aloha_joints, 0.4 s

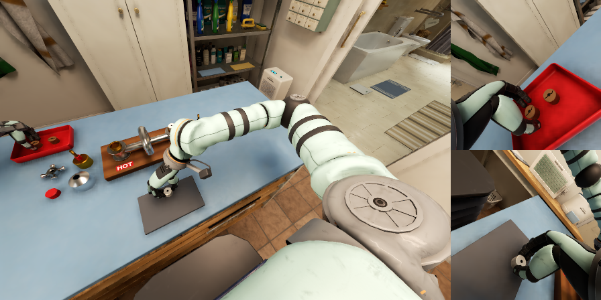R joints 74 50 -69 124 96 -62 13, 365 -9 30, 0 0 -100, 0 100 0, 18, tips 13 24 104, 20 54 105, 5 55 105. L joints 86 47 -83 41 99 -51 36, 738 332 23, -1 0 -100, -100 -9 1, 34, tips 12 -16 104, 20 -63 105, 5 -63 105. Torso joints 212. Base. Camera 149 -40 466, 49 -36 -79, -49 -87 8
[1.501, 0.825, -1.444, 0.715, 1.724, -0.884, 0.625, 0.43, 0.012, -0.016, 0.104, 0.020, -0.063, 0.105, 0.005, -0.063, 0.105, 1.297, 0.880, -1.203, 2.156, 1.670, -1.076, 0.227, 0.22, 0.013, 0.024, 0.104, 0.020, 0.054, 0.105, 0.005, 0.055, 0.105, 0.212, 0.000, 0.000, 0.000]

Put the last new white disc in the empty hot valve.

[1.529, 0.843, -1.493, 0.738, 1.757, -0.880, 0.636, 0.43, 0.013, -0.016, 0.104, 0.020, -0.063, 0.105, 0.005, -0.063, 0.105, 1.389, 0.907, -1.172, 2.175, 1.747, -1.107, 0.314, 0.04, 0.014, 0.033, 0.102, 0.019, 0.050, 0.105, 0.005, 0.051, 0.104, 0.212, 0.000, 0.000, 0.000]
